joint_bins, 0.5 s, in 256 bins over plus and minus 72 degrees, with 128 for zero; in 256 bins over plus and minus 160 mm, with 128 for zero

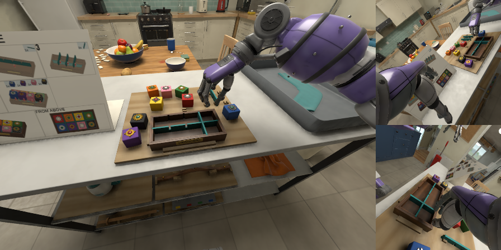R joints 118 52 -68 92 117 -79 -49, 527 -150 91, 0 7 -100, 0 100 7, 18, tips 15 30 124, 24 64 126, 7 64 125, -10 40 66. L joints 153 89 -63 112 112 -102 7, 363 363 274, 0 0 -100, -91 42 0, 96, tips 15 12 123, 21 -106 124, 4 -106 125, -13 -107 122. Torso joints 270. Base. Head -10 46. Camera 206 -14 332, 68 -12 -72, -17 -99 0

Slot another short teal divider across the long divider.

136 105 123 69 124 108 94 49 128 128 128 128 128 128 128 128 128 128 128 128 128 128 128 128 128 128 128 255 128 128 128 128 128 128 128 128 128 128 128 128 128 128 128 128 128 128
